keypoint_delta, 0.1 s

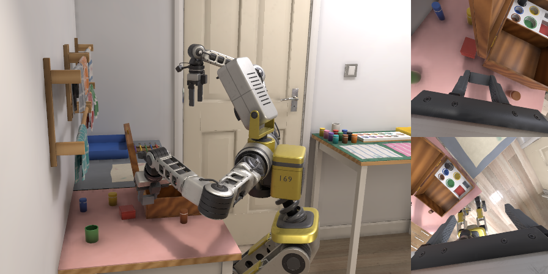R -35 339 1902, 0 100 0, 27 0 96, 110. L -192 603 1470, -24 84 50, 91 1 42, 43. Base. Camera 716, 0 25 97, 100 -2 0

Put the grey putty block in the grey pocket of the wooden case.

R500500500 L528488518512502495516502511 B500500500
